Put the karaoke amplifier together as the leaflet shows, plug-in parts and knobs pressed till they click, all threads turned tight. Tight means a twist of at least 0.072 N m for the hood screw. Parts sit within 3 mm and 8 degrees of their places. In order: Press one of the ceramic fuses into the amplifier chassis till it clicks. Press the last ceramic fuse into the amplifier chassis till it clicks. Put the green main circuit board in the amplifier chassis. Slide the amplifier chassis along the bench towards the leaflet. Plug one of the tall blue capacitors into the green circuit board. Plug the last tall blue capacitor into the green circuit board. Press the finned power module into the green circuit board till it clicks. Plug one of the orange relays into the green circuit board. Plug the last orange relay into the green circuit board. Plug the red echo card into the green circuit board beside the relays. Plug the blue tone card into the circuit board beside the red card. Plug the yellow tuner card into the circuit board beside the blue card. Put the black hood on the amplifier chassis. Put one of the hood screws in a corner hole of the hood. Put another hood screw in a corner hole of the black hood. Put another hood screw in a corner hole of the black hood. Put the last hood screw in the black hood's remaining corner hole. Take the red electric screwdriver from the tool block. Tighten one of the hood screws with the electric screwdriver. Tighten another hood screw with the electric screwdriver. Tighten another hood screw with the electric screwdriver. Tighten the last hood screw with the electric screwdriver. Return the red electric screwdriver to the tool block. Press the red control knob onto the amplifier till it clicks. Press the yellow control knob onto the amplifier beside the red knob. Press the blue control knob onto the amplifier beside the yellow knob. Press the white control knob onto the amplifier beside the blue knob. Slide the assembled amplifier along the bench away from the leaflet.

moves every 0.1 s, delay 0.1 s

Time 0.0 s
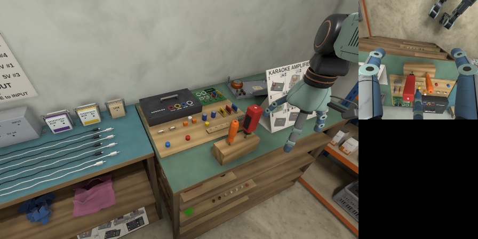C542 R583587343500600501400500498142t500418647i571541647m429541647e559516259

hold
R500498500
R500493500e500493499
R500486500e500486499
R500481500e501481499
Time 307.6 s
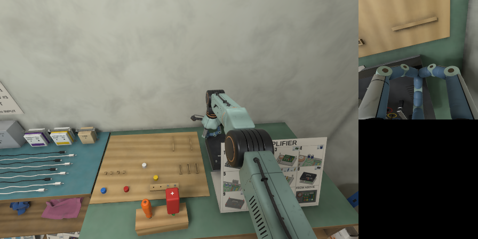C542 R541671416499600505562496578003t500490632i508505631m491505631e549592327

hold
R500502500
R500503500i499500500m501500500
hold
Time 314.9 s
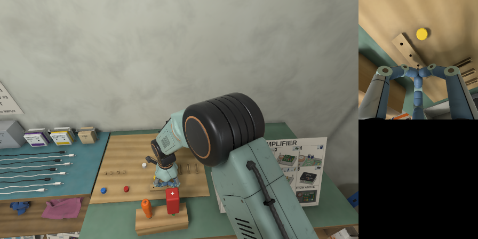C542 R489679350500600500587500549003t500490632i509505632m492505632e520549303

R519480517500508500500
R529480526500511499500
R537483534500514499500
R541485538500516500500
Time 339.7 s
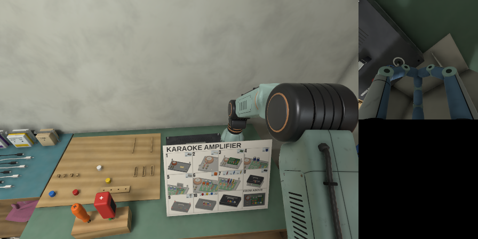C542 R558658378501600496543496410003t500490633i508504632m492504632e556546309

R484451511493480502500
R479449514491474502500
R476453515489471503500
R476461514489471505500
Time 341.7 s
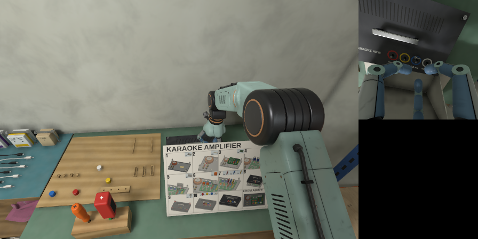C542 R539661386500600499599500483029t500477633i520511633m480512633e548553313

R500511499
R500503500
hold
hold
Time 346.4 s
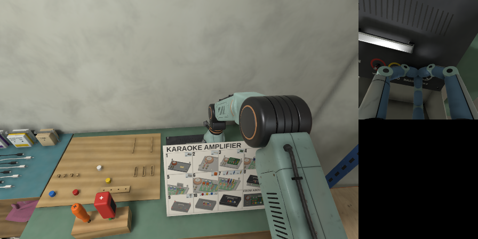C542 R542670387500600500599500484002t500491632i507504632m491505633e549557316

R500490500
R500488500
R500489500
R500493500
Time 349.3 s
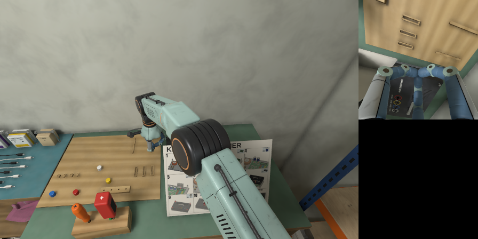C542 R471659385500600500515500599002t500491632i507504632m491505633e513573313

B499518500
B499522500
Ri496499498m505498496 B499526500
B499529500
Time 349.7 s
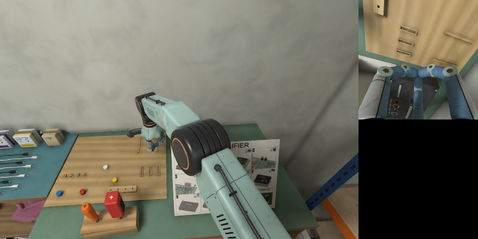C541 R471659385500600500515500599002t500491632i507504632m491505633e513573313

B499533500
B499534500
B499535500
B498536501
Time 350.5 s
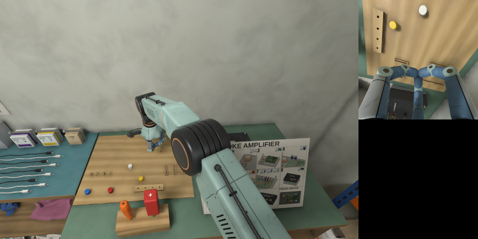C542 R472659385500600500515500599002t500491632i507505633m492505632e514573313

B499527500
B499523500
B499519500
B500515500
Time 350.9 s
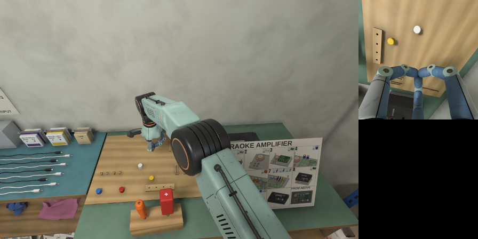C542 R472659385500600500515500599002t500491632i507505633m492505632e514573313

Ri497497497 B500510500
B500505500
hold
hold
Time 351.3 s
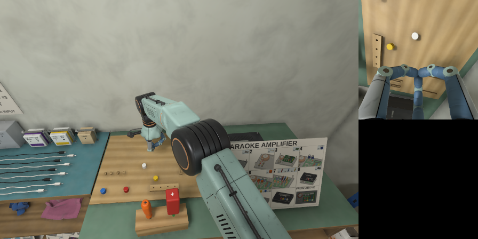C542 R471659385500600500515500599002t500491632i507504632m492505632e514573313

hold
hold
R500501496501494497500
R500501492503487493500
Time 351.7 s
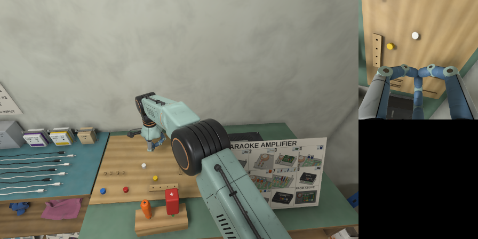C542 R472659385502600501511499599002t500491632i508504632m492505632e513572312

R499502488504480489500
R499504484503475485500
R499505482502472483500
R499505482501471482500
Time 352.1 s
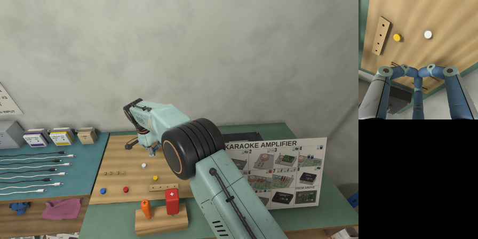C542 R472661379520598509475496597002t500491632i508504632m492505632e508568307

R499506482500472480500
R499507482498472479500
R499507482496473479500
R500507482494474478500
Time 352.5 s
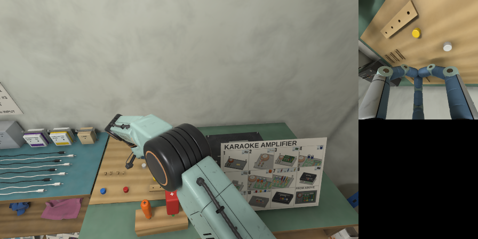C542 R472664371542588521438511578002t500491632i508504632m492505632e500569302

R500508482493475477500
R499509482492477477500
R499509482490478476500
R500509482489479475500
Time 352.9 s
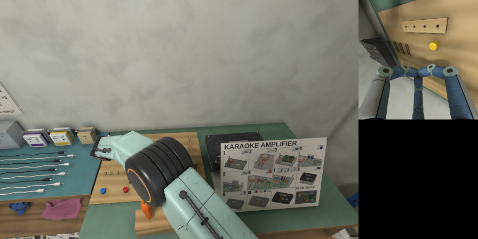C542 R473667363561573530424544548002t500491632i508504632m492505632e491575297

R500510482488480475500
R500511482487482475500
R500513482486484474500
R500514483485485474500
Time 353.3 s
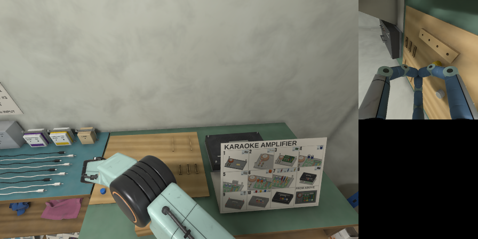C542 R473671356576553537439578515002t500491632i508504632m492505632e484587293

R499516483485487474500
R500517485486490477500
R501517489489493483500
R501516493493496489500
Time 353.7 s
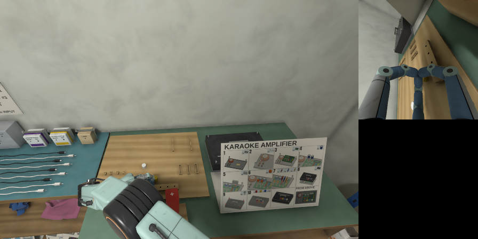C542 R474678349585534541468594489002t500491632i508504632m492505632e479602289

R500509497497498495500
R500503499
hold
hold
R500503500
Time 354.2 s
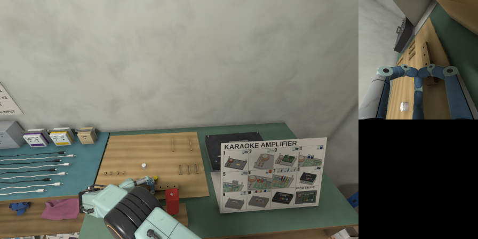C542 R474680348585531542472595486002t500491632i508504632m492505632e478605288

R501505500
R501506500
R500506501
R500504501
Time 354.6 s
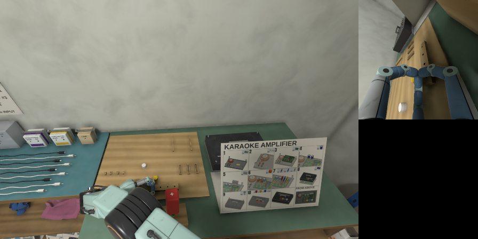C542 R474682348585531542472595486002t500491632i508504632m492505632e478608288

R500503500
R500504499
R500504499
hold
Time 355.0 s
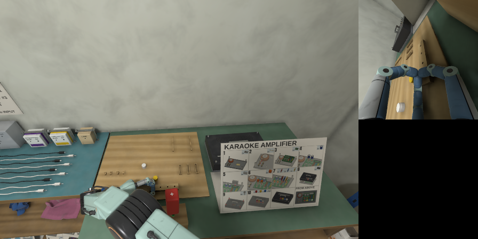C541 R474683349585531542472595487002t500491633i508504632m491503632e478609288

R500503500
R500503500
R500504500
Rt500504497i496500498m506502497
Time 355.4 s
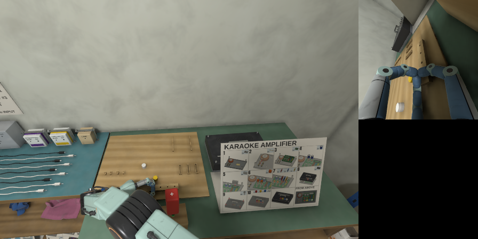C541 R474684349585531542472595487002t500490633i508503632m491502632e478609288

hold
hold
Rt500502499i498500499m503501499
Rt500500501i500499500m500499500
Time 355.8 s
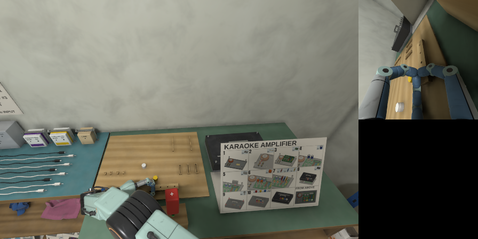C541 R474684349585531542472595487003t500490633i508502632m490502632e478609288

Rt500498500i502501500m498501500
Rm499502500
Ri501502500
hold
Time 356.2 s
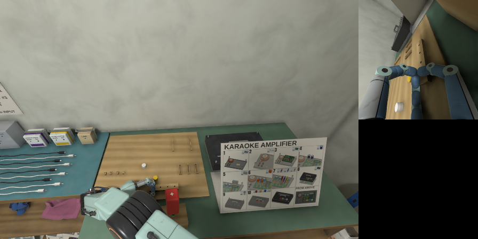C541 R474684349585531542472595486006t500488633i510501631m489500631e478609288

Rt500498500i502503501m498504501
Ri503504501m497505501
R500501500m497506501
Ri502504501
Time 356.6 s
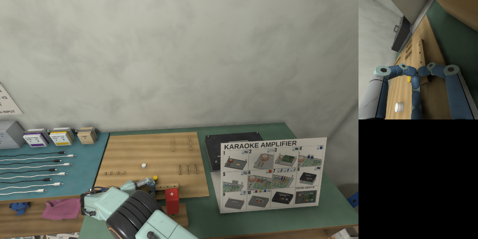C541 R474684349585531542472595486009t500487633i511503631m488501631e478609288

R500502500500500499500m498506501
R500502500i501504501
R500498500m499506501
R500491500i501503502
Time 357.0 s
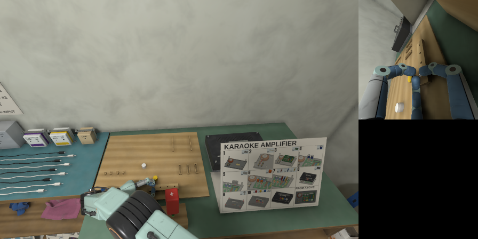C541 R474684349585531542472595487011t500486633i512504631m486503631e478609288

R500485500m500504501
R500483500i500499500m502500501
R500487500i499499500m502498501
R500494500m502498500
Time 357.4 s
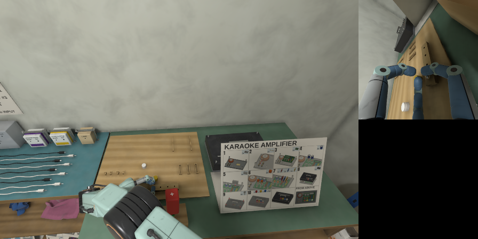C541 R474678349585531542472595487013t500486633i513506633m486508633e478603288

Ri499500500
Ri499501500m501500500
R500500500
R500499500502501503500t500497500i502502500m498502500
R500497500504502508500
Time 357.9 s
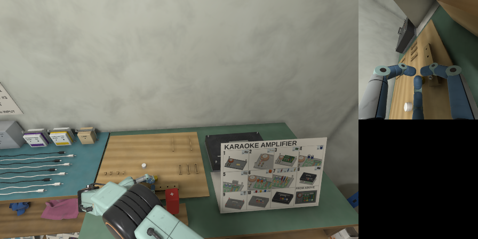C542 R474677349585531542472595487011t500486633i512507633m488506633e478602288

R500496500508505514500
R500496500512509521500
R499496500514513526500
R500496500515516530500
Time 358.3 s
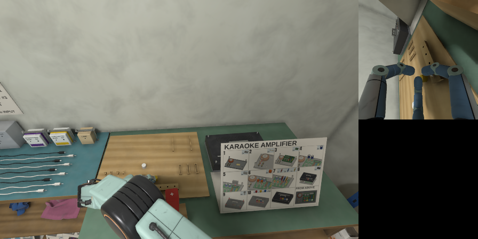C542 R474676349580546539449586504017t500483633i514508633m486508633e481588290

R500497500515519532500
R500497500513522532500
R500497501511524531500
R501497501510527530500
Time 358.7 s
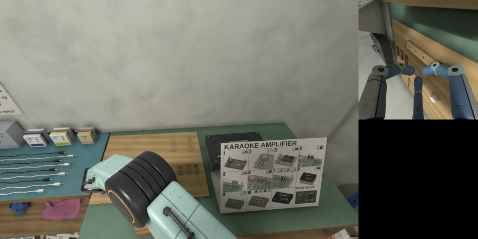C542 R473675348562572530423549540017t500483633i514508633m486508633e489570293

R501498501508528529500
R500498501506529528500
R500498501503531527500
R501498501500532526500
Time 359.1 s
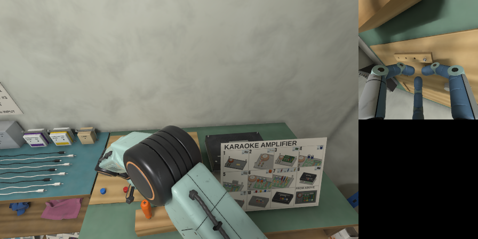C542 R472675348537591518435511575017t500483633i514508633m486508633e500558296

R501499501498532524500
R501500501497530521500
R501500501496525517500
R500500500496519512500
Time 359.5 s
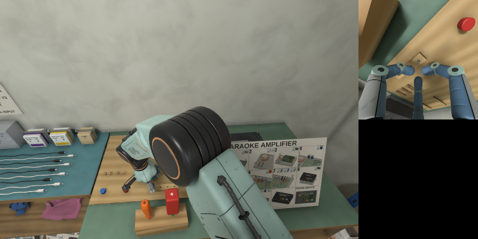C542 R472675349509599505475498597017t500483633i514508633m486508633e509553299

R500504500497512508500
R500510500
R500510500499501501500
hold
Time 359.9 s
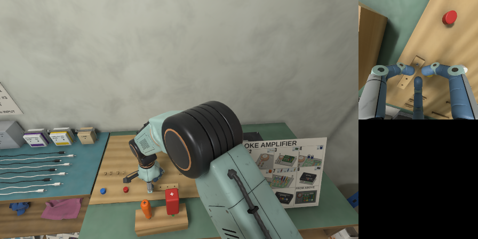C542 R471677348500600501490499600017t500483633i514508633m486508633e511554301

R501501500
hold
hold
R500508500t500501500
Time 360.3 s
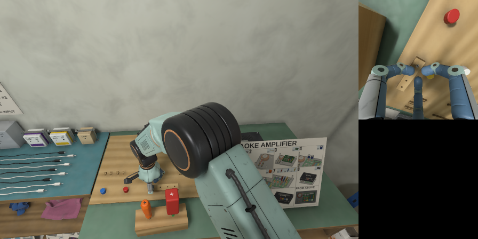C542 R472678349500600500490500600017t500483633i514508633m486508633e511554301

R501516499
R501517499
R501512500
R501509500
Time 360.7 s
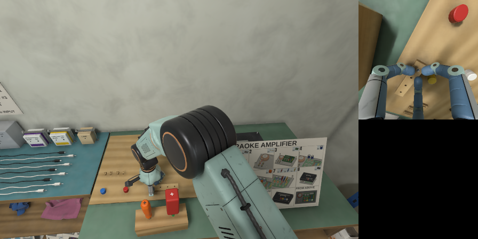C542 R472684348500600500490500600016t500484633i514508633m486508633e510558303

R500506500
R500503500
hold
hold
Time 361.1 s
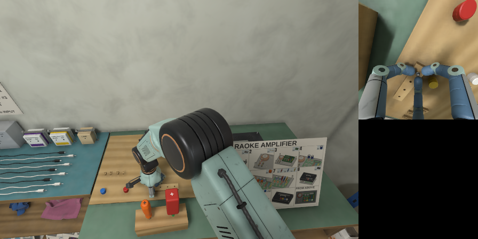C542 R472686348500600500490500600016t500484633i514508633m486508633e510559303

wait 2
Rt500505500i495497500m505497500
R500500499
Rt500505500
Rt500505500i495497500m505497500
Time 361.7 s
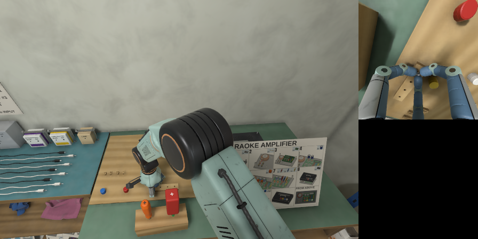C542 R472686348500600500490500600007t500489633i510506633m490506633e510558303

Rt500501499i499499499m501499499
Rt500501498i497498497m503498497
hold
Rm503499498
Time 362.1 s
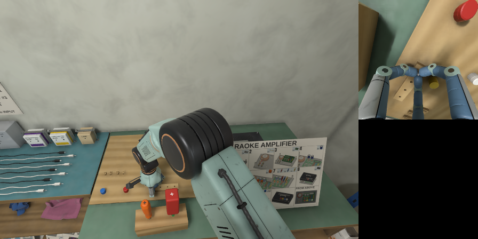C542 R472686348500600500490500600005t500489632i509505632m491505632e510558303

Ri498499499
hold
hold
R500497500
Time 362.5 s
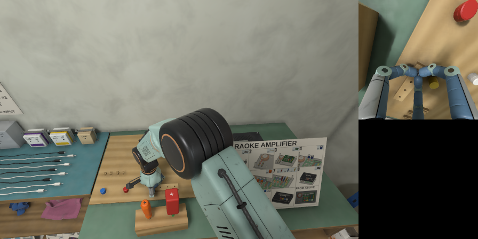C542 R472686348500600500490500600005t500489632i509505632m491505632e510558303

R500493500
R500491500
R500491500
R500490500
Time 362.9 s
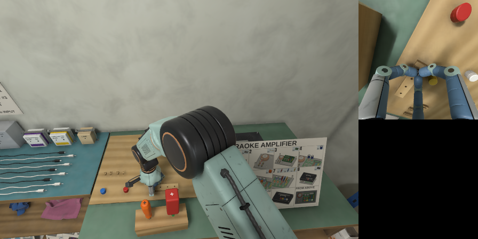C542 R472682348500600500490500600004t500490632i509505632m492505632e510556302

R500489500t500502499i498499499m502499499
R500493500
R500498500
hold
